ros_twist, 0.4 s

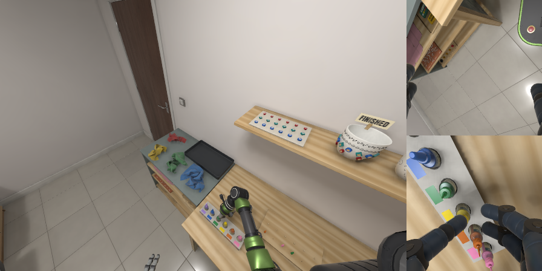R 437 -161 912, 6 -8 -100, 41 -91 10, 15, tips 0 -17 145, 12 16 147, -12 15 147. L 166 212 1011, 48 -5 -88, -87 8 -48, 126, tips 0 75 145, 12 -74 147, -12 -74 147. Base. Camera 116 -3 1845, 76 -3 -65, -4 -100 0

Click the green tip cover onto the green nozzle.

right_twist: {linear: {x: -0.126, y: -0.249, z: -0.041}, angular: {x: 0.00, y: 0.01, z: 0.02}}
right_gripper: {position: 0.016}
right_thumb: {thumb_x: 0.000, thumb_y: 0.000, thumb_z: 0.000}
right_index: {index_x: 0.000, index_y: 0.000, index_z: 0.000}
right_middle: {middle_x: 0.000, middle_y: 0.000, middle_z: 0.000}
left_twist: {linear: {x: -0.001, y: -0.001, z: 0.000}, angular: {x: 0.00, y: 0.00, z: 0.00}}
left_gripper: {position: 0.126}
left_thumb: {thumb_x: 0.000, thumb_y: 0.000, thumb_z: 0.000}
left_index: {index_x: 0.000, index_y: 0.000, index_z: 0.000}
left_middle: {middle_x: 0.000, middle_y: 0.000, middle_z: 0.000}
cmd_vel: {linear: {x: 0.000, y: 0.000}, angular: {z: 0.000}}
